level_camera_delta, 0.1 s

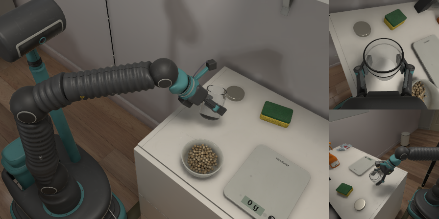R 173 682 608, 71 69 15, 41 -23 -88, 67. Camera 765, 2 76 65, 100 -2 0

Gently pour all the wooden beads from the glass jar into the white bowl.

R508511512518499492490
